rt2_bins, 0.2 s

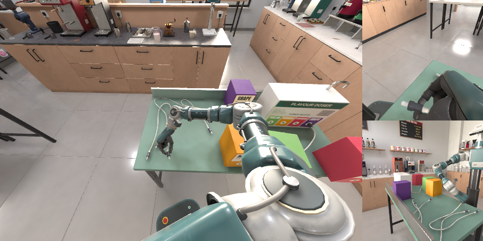R 393 -72 55, -61 2 -79, 13 99 -7, 2, tips 15 35 124, 16 60 125, 7 45 62, -10 42 56, -22 42 51. Base. Camera 122 -34 686, 56 -24 -80, -40 -92 0

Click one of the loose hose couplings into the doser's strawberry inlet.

0 125 124 136 126 128 157 255 128 128 128 128 128 128 128 128 128 128 129 128 128 128 128 128 128 128
